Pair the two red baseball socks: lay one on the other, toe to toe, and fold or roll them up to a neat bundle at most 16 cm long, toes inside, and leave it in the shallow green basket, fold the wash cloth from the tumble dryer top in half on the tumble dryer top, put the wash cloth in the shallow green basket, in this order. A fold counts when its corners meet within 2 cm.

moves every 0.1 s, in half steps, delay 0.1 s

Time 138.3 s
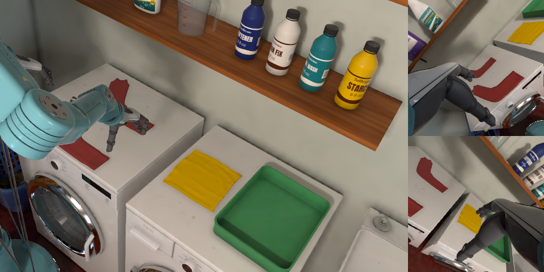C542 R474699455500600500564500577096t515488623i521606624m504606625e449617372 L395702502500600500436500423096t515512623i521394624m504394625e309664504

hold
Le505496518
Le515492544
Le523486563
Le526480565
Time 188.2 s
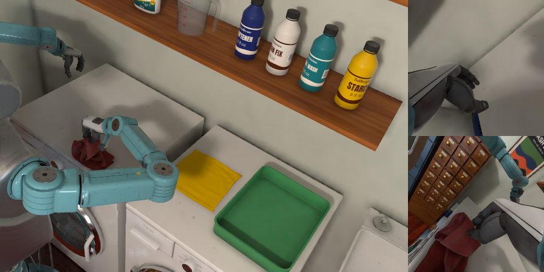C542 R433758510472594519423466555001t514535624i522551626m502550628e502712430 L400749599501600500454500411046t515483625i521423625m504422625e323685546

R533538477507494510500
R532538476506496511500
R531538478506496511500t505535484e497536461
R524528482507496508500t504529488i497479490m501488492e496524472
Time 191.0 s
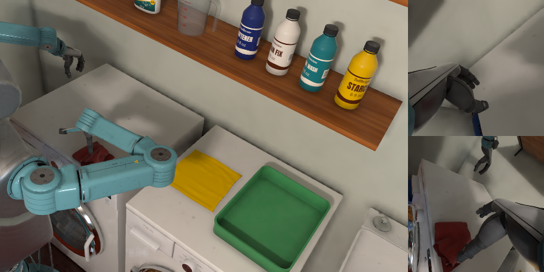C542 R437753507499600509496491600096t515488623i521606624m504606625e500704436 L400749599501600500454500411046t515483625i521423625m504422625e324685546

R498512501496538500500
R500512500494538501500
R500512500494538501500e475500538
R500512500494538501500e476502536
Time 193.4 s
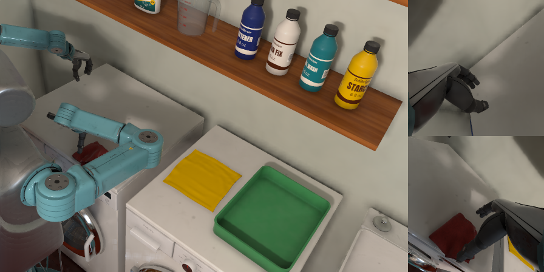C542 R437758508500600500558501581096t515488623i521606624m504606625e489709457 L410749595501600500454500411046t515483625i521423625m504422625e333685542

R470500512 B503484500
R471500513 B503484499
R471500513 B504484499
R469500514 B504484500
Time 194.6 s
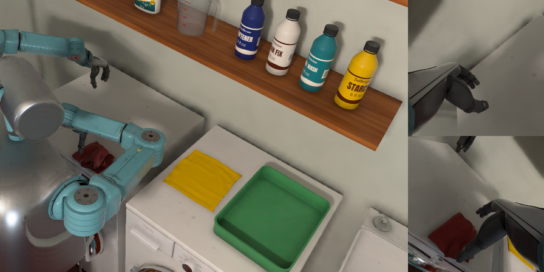C542 R437758507500600500559500581096t515488623i521606624m504606625e490710459 L429749587500600500453500412046t515483625i521423625m504422625e351685534

R481500508 B502491500
R486500508 B502493500
R488500504 B501494500
R491500505 B501496500
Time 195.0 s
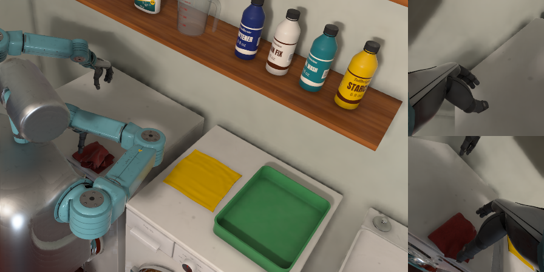C542 R437758508500600500558500581096t515488623i521606624m504606625e490710459 L432749585500600500453500412046t515483625i521423625m504422625e355685533

B501497499
R498500501
hold
hold
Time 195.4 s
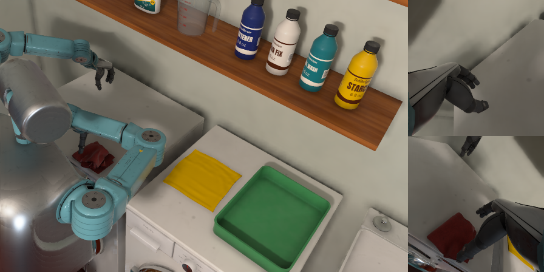C542 R438758508500600500559500581096t515488623i521606624m504606625e491710459 L433749585500600500453500412046t515483625i521423625m504422625e357685532

R494524494502504499500
R492548486504510498500
R492556486503510496500
R494550489503508496500e485538497
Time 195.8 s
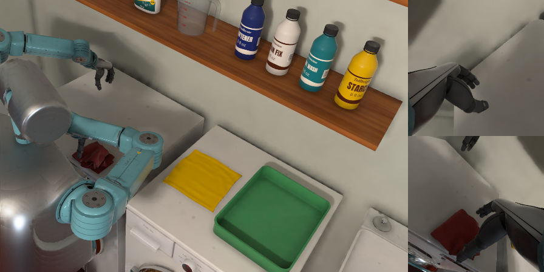C542 R436765506501600501562499578096t515488623i521606624m504606625e489713459 L433749585501600500453500412046t515483625i521423625m504422625e357685532

R499544498e491546491
R505540504e498550488
R508536507e500546487
R507532508e499542485
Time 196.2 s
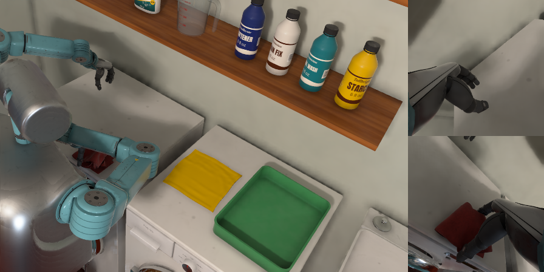C542 R437774506502600502564497577096t515488623i521606624m504606625e487722458 L433749585501600500453500412046t515483625i521423625m504422625e357685532

R505520504
R503508501
hold
Rt500508502i500498501m500497500
Rt500513502i500492501m500492500
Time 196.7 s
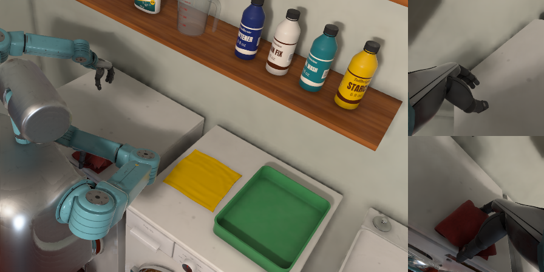C542 R437777507502600502564497577096t515487623i521606624m504606625e487728456 L433749585501600500453500412046t515483625i521423625m504422625e357685532

Rt500516501i500489501m500488500
R501504502500502500500t500503501i500487500m500488500
Ri500489500m500488500
Ri500488500m500488500
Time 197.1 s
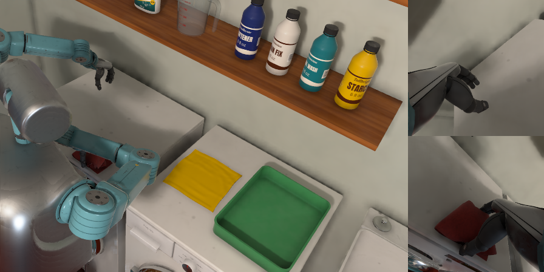C542 R438777507502600502564497576082t514497625i521592625m504594625e487728456 L433749585501600500453500412046t515483625i521423625m504422625e357685532

R499504498i500488500m500488500
Ri500488500m500488500
Ri500488500m500488500
Ri500488500m500488500
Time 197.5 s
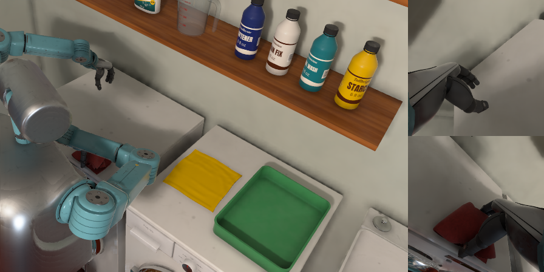C542 R438777507502600502565497576070t515494625i521578625m504580625e487728456 L433749585501600500453500412046t515483625i521423625m504422625e357685532

Ri500488500m500488500
Ri500489500m500488500
Ri500494500m500493500
Ri500495500m500495500
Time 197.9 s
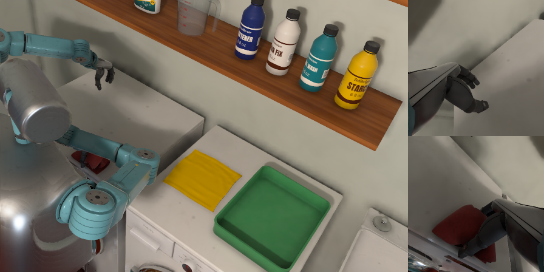C542 R438777507502600502565497576057t515494625i521566626m504566625e487728456 L433749585501600500453500412046t515483625i521423625m504422625e357685532

Rt501507501i500494498m500499499
Rt501523502i500485495m500495497
Rt502537500i499477491m500491496
Rt502538498i499481491m500490496
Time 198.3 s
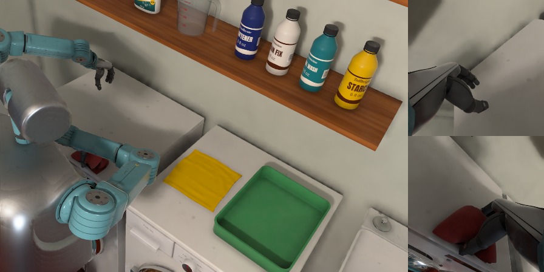C542 R437777506502600502564497577043t515500626i521556623m504561623e487728456 L433749585501600500453500412046t515483625i521423625m504422625e357685532

Rt502535498i499488495
Rt503533496m501496499
hold
hold
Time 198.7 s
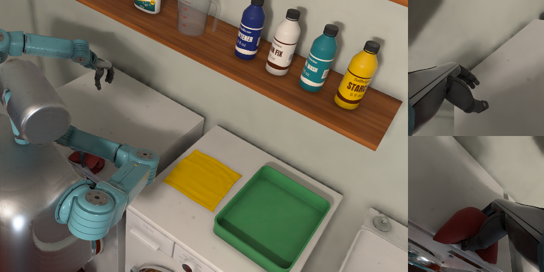C542 R436777505501600501564499577026t514507626i520542618m505552620e487728456 L433749585501600500453501412046t515483625i521423625m504422625e357685532

R513500511t503532496i500497499m500498500
R515484515t504542489i499489498m500485499
R518466517t503536492i499489499m500486500
R521452518t502525494i499493500m500491501
R515450508t501509498i499492497m499497499
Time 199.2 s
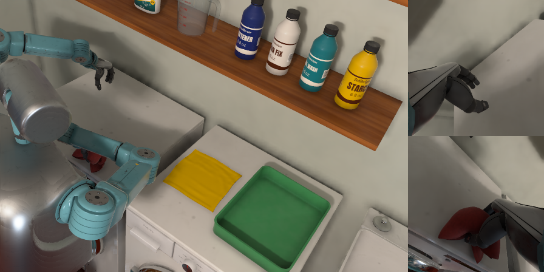C542 R438774507501600502565498576005t516524624i520544623m505545623e488726456 L433749585501600500453500412046t515483625i521423625m504422625e357685532

R522444504t500507499i499495498m499499499e522462504
R533438502t500506499i499498499e536440503
R544434501t500505499i500499499m501500500e543422499
R549432498t500504500i500499500e546414493
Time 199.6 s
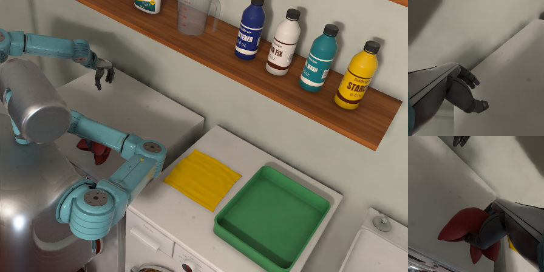C542 R443762508502600502564497576008t515522624i521544623m504545624e492718457 L433749585501600500453500412046t515483625i521423625m504422625e357685532

R551430497t500503500i500501500m500500501e547410486
R549436498t500503500m499501500e541416483
R531460499t500502500e525448487
R512486501t500501500i500499500
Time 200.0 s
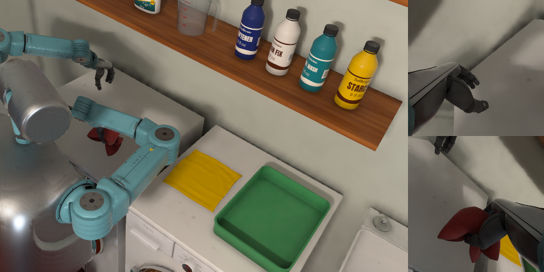C542 R454748508502600502564497576010t515521624i521546624m504546625e502700454 L433749585501600500453500412046t515483625i521423625m504422625e357685532

R500498500i500499500
Ri500499500
hold
Rt500501500m500500501
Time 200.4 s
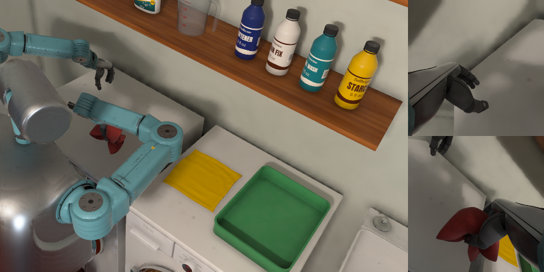C542 R455746508502600502564497576012t515520624i521547625m504546625e503697454 L433749585501600500453500412046t515483625i521423625m504422625e357685532

hold
hold
hold
hold
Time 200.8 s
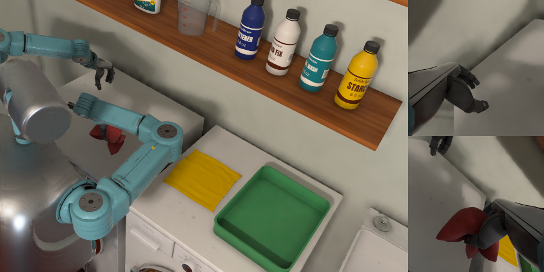C542 R455746508502600502565497576013t515519625i521547625m504547626e503697454 L433749585501600500453500412046t515483625i521423625m504422625e357685532

hold
R544500490
R589498479500502500500
R611498474500504500500e581496436
R608498473500504500500e574494430
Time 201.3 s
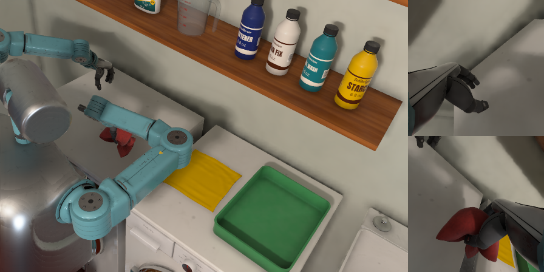C542 R467746505502600502565497576013t515519625i521547625m504547626e510698449 L433749585501600500453500412046t515483625i521423625m504422625e357685532

R605498475500504500500e567496427
R607498474500504500500e561500424
R608498473499504498500e554500423
R607496474501504497500e547500422
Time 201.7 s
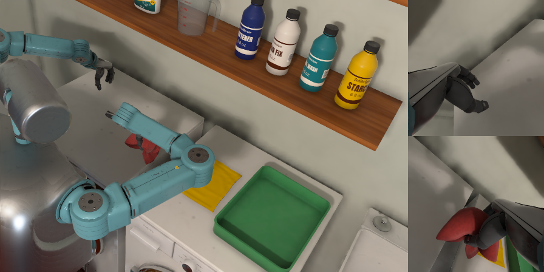C542 R490745500502600502567497574013t515519625i521547625m504547626e525697433 L433749585501600500453500412046t515483625i521423625m504422625e357685532

R605496475502504499500e541500421
R605498475500504500500e535502422
R607498476500504500500e529502423
R607498476500506500500e523502429
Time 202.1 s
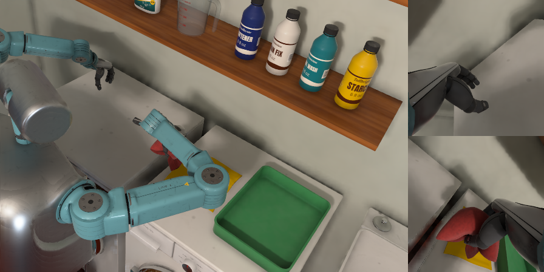C542 R513745495503600502569496572013t515519625i521547625m504547626e535697416 L433749585501600500453500412046t515483625i521423625m504422625e357685532

R607498474e517504434
R607498474501504497500e513504436
R607498474502504499500e510502442
R605500475502504499500e507502453
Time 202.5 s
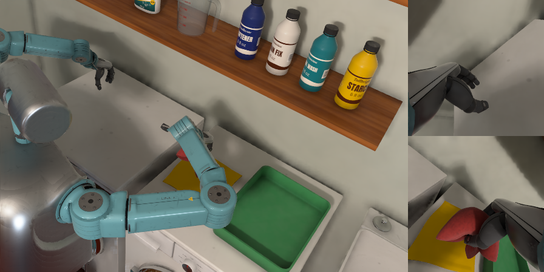C542 R535744489503600503572496570013t515519625i521547625m504547626e538698402 L433749585501600500453501412046t515483625i521423625m504422625e357685532

R605498475502504499500
R607496474501504497500
R607496474499504498500
R607498474500504500500
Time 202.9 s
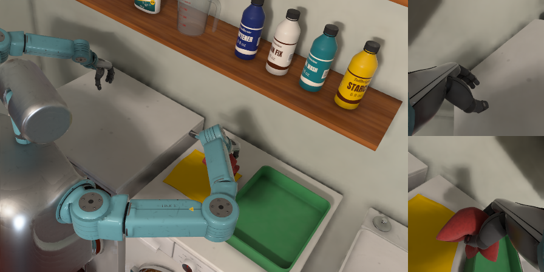C542 R561744483504600503574495567013t515519625i521547625m504547626e540699392 L433749585501600500453501412046t515483625i521423625m504422625e357685532

R605500475502504499500
R605502475502504499500e500498496
R602510474501506497500
R599520473501506497500
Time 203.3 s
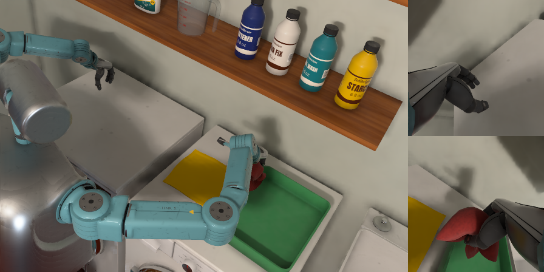C542 R581744479503600503575495566013t515519625i521547625m504547626e540699391 L433749585501600500453500412046t515483625i521423625m504422625e357685532

R596534471500506500500
R591544471500506500500
R576552477501506497500
R558558482501506497500
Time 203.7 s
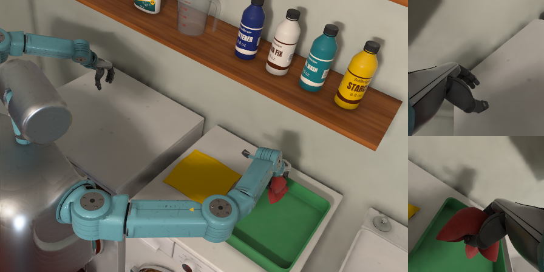C542 R601752473504600503578495562013t515519625i521547625m504547626e539702395 L433749585501600500453500412046t515483625i521423625m504422625e357685532

R537562489
R518564495
R506562499
R504554498
